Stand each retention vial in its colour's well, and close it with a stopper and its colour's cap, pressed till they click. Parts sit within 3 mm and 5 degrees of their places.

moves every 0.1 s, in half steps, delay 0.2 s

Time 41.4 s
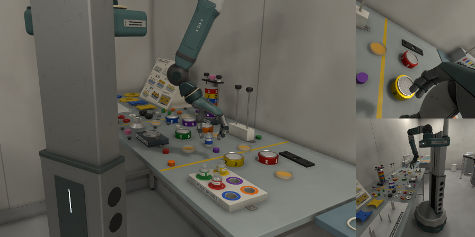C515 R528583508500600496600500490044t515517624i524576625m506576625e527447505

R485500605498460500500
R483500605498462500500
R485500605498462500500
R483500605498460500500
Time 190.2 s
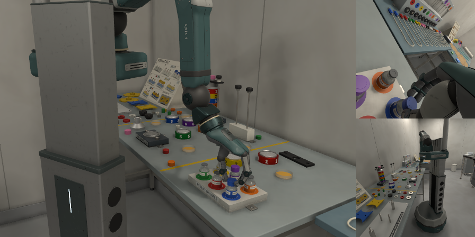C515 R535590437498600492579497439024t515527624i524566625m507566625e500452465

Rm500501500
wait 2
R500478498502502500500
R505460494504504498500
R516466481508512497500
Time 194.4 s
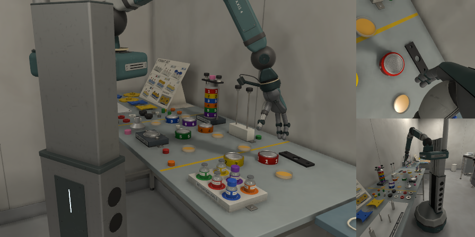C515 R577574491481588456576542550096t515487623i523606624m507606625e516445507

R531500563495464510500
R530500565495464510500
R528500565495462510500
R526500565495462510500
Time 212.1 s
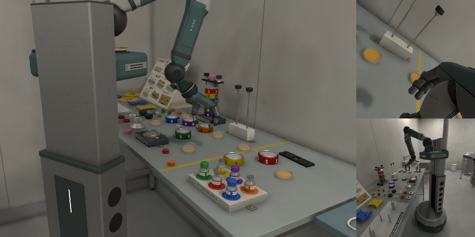C515 R526583538503600500598498521036t515521624i524571625m507572625e516445530

R471500620502462500500
R470500618502462500500
R468500616500464500500
R464500615500466502500
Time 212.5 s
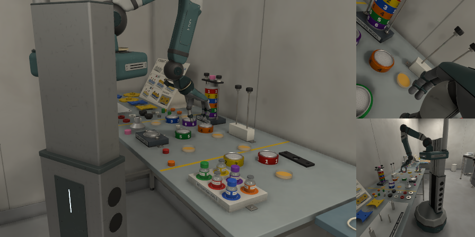C515 R521583561502600501589498546036t515521624i524571625m507572625e510444549

R464498617502466502500
R464498617502468500500
R464500615502470500500
R462500613500472502500
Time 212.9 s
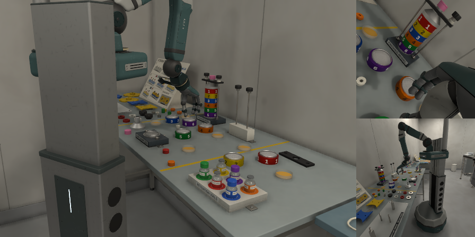C515 R513583587501600501573498568036t515521624i524571625m507572625e497443566

R462500613500474502500
R462498613500474500500
R462500613502476500500
R462500613502478500500
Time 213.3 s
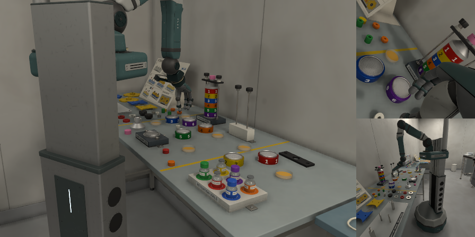C515 R506583610501600500558499581036t515521624i524571625m507572625e486443576

R462500613500480500500
R462498611500482500500
R462498611500482500500
R462500611500484500500
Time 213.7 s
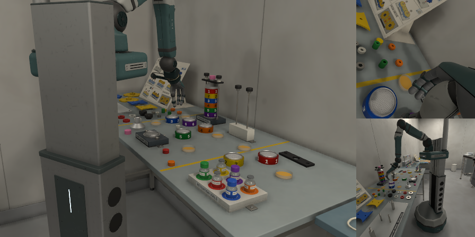C515 R500583630501600500547500588036t515521624i524571625m507572625e480445582

R462500611500484500500
R464500611502486500500
R464500609502488500500
R464504609500488500500
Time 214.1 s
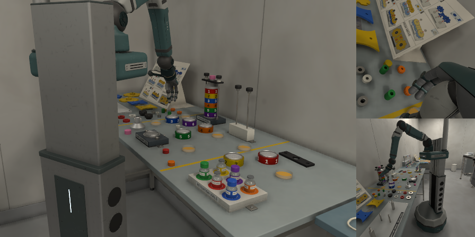C515 R493583652500600500536500593036t515521624i524571625m507572625e472450588

R465518605500488500500
R468536596502490500500
R478550566502494500500
R489552535
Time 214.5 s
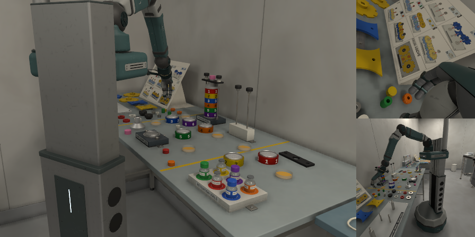C515 R485587677500600499527501596036t515521624i524571625m507572625e466464596

R495536512
hold
hold
hold
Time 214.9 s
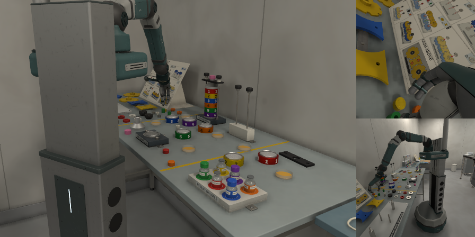C515 R483594681500600500526500597036t515521624i524571625m507572625e465473599

Rt504502501i500505500m500501500
Rt528515498i501523499m500513503
Rt548536486i502546491m500539502
Rt547554469i502555481m499558492
Rt521562457i501545476m498559479
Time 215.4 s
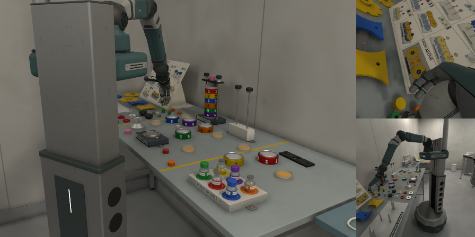C515 R483594681500600500526500596040t533529624i525586625m507581627e465473599

Rt494550462i500525481
R506502505500500500500t485528479i500511489m497532480
Rt492508496i499501499m498517488
Rt497494506i493479518m494492504
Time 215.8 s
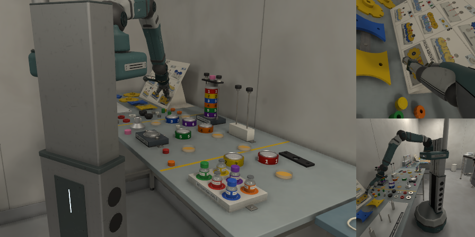C515 R482594680500600500525500597027t569592582i526638603m511629621e465473599

Rt493479512i491446529m492443508
Rt482466510i491421523m491413481
Rt471457500i496431507m497427455
Rt473464493i500460497m500465457
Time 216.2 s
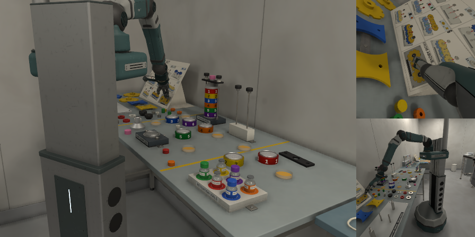C515 R482594682501600501525499597010t557593584i521619618m509618624e465473599

Rt482476495i501487497
Rt490490497i500497499m501498493
Rt494498497m501499494
R508506499t497499498
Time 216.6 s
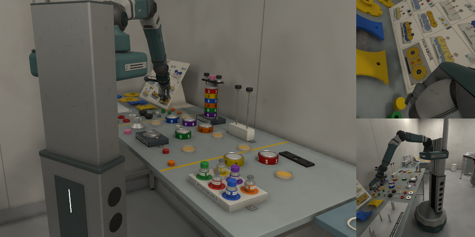C515 R483594681500600500526500597000t526546584i517550625m506544579e465473599

R520520496500502500500
R525536494500504500500t499499498
R521546494500504500500t499500498
R510540497
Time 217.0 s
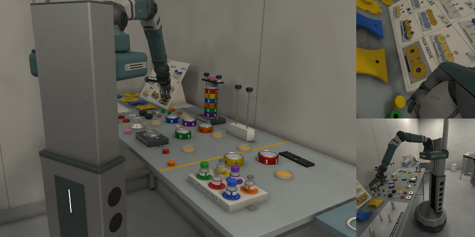C515 R486597681500600500527500596000t522544582i517547624m507544574e467477599

R500526502
R491512507500498500500
R487504511
R485502513500496500500
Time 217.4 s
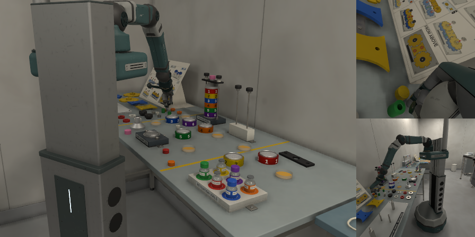C515 R487604681500600500528500596000t521544581i518547624m507544574e467483599

R483500513
R483500513502496500500
R483498515
R487492511500498500500
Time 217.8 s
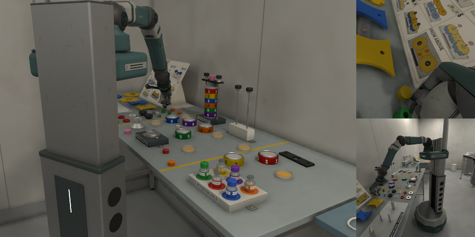C515 R484604683500600500526500597000t521544581i518547624m507544574e465484600

R496478504
R498464500
R490458501500498500500
R482460504500496500500
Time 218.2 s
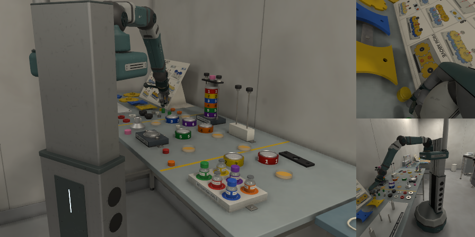C515 R482602685500600500525500597000t521544580i518547624m507544574e465483600

R478466504500496500500
R482476502
hold
R498498500
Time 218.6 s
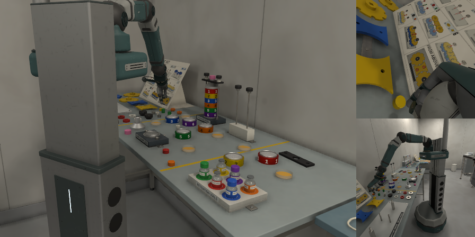C515 R479595685500600500523500597000t521544580i518547624m507544574e463476600

hold
hold
Rt500501502i499504501m500500501
Rt499500514i499518504m499501511
Rt497484537i500537505m498509532
